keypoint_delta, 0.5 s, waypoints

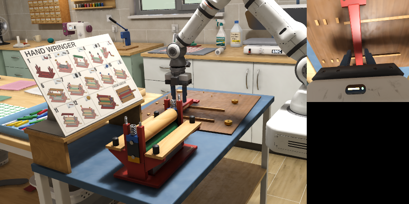R 88 451 1441, 1 100 0, 87 -1 -49, 41. Base. Camera 528, -2 30 95, 100 6 0

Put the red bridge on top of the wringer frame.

R501539499497499501497501501 B500500500
